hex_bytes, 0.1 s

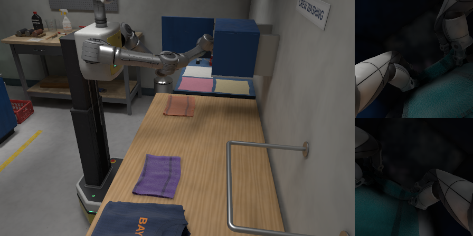R 368 584 1681, 44 90 4, 89 -43 -14, 4, tips 16 36 136, 26 55 136, 7 59 137, -11 52 131. L 385 584 1804, 68 70 -20, -71 70 5, 3, tips 16 -38 135, 26 -55 136, 7 -59 136, -11 -54 131. Base. Camera 1749, 0 51 86, 100 -1 0

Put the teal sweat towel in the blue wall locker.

802805802800800800FFF7FE7EC80A8048138058018138068008008007FA7F97FE800800800FFF7F78188158077EB80E8017F18097FE7E5803800800800
